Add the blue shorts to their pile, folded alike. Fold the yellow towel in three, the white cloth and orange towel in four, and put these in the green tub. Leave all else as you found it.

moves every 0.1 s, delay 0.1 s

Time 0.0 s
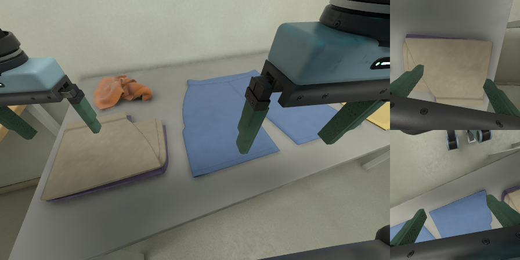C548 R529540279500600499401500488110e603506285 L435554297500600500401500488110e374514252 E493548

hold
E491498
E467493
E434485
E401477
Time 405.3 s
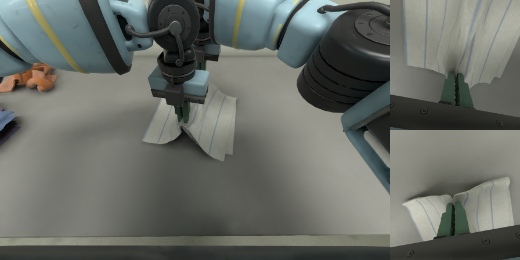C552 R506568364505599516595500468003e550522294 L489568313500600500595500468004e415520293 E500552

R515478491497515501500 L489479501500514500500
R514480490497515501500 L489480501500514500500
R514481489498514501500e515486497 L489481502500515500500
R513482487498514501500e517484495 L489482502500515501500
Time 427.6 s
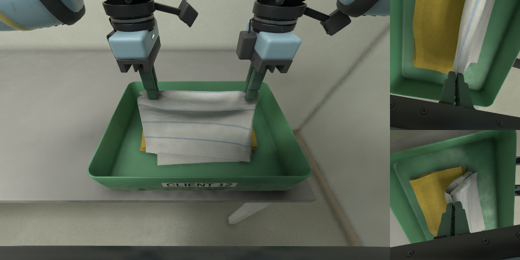C552 R529558319500600496500496400003e595506282 L476557319500600496500496400004e406516288 E500552

R500528523503500500500 L500529523503500500500
R500529523503500500500e494511508 L500529523503500500500e503511504
R499527523 L500527523
R500525523 L500526524501500500500
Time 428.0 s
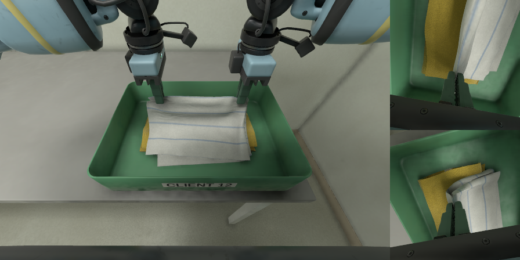C552 R529568328500600499500499400003e593511285 L476568328500600499500499400004e408522291 E500552

R500526524 L500525524501500500500
R500525524 L500525524
R500525523501500500500 L500525523
R500524522 L499524522
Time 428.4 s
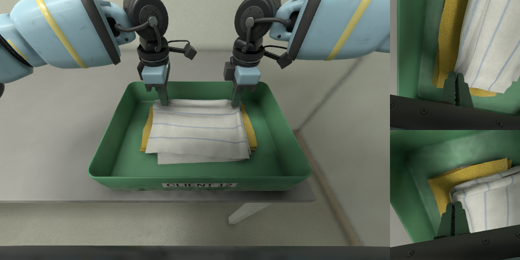C552 R529579338500600499500499400003e588518289 L476579338500600499500499400004e412528293 E500552

R500520518 L499519518
R499514513 L500514513
R500507506 L501507506
L500502502
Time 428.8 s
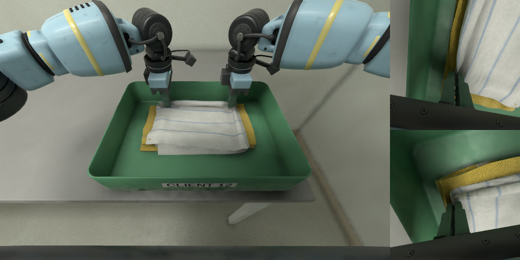C552 R529585343500600500500500400003e585522292 L476586343500600499500499400004e415531295 E500552

hold
hold
hold
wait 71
R500493495 L500493495
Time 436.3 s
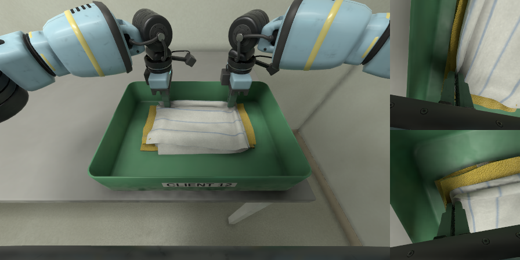C552 R529585343500600500500500400003e585522292 L475585343500600500500500400004e415531295 E500552

R500485488 L500485488
R500476481 L500476481
R500471476 L501472476
R500469473 L500469473
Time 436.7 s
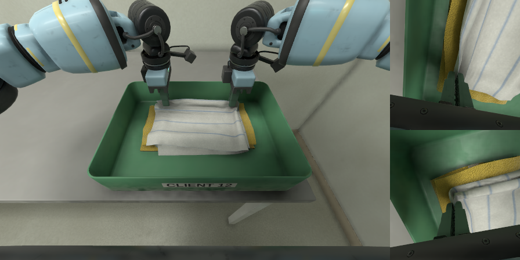C552 R528576336500600500500500400003e589517289 L475576336500600500500500400004e411526293 E500552

R501470473 L500470472
R501471472498500500500e510481489 L500471472499500500500e492482492
R500472471497500500500 L501472471497500500500
R500474470495500500500 L500474470495500500500
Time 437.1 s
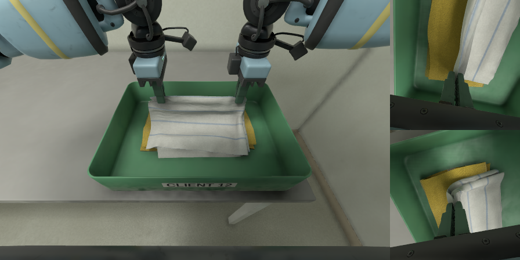C552 R529563324500600498500498400003e594509284 L476563324500600499500499400004e406519290 E500552

R500475469493500500500 L500475469493500500500
R500476468492500500500 L500476468492500500500
R500476468493500500500 L500477468492500500500
R501476468492500500500 L500476468492500500500
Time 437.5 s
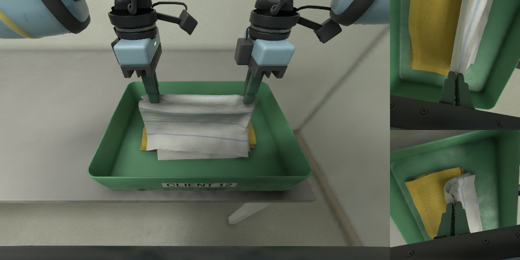C552 R529553310500599489500489401003e596504280 L475553310500599489500489401004e405515288 E500552

R501476467491500500500 L500476467491501500500
R500477465490500500500 L500476465490501500500e499488495
R500476464488500499500 L500476464488500500500e500487495
R500474472487500499500 L500473472488500500500
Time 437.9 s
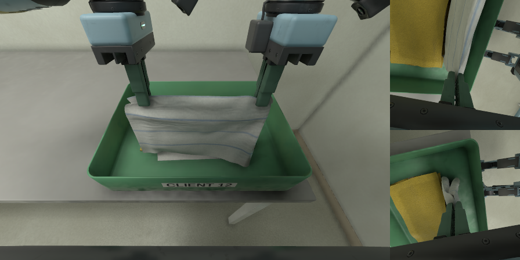C552 R529542296500597474500474403003e598500277 L475542296500597475500475403004e404510286 E500552

R500471484489500500500 L500471484489500500500
R500467496492500500500 L501467496492500500500
R500464503495500500500 L501464503494500500500
R500469506496500500500 L500469506e511481495
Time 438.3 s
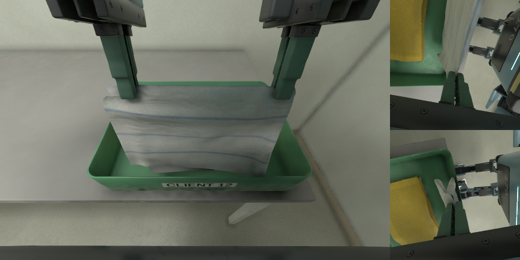C552 R529528292500593463500463407003e594497277 L476528292500593463500463407004e408505285 E500552

R500477507 L499477507498500500500e507477490
R500489505 L500488505e504484492
L500496502
R500500500
